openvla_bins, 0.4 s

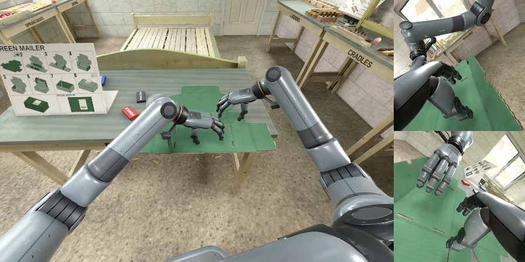R 139 -65 681, -20 63 76, -97 -24 -5, 69, tips 17 3 124, 27 88 125, 6 90 125, -16 90 121. L 44 27 608, 29 61 74, -95 27 14, 74, tips 17 -2 124, 28 -92 125, 6 -92 125, -17 -92 121. Base. Head -15 48. Camera 1303, 0 -67 -74

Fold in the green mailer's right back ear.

178 97 141 137 90 169 140 128 134 128 128 124 128 128 123 128 128 122 128 133 141 134 128 128 128 225 128 128 128 128 128 128 128 128 128 128 128 128 128 128 128 128 128
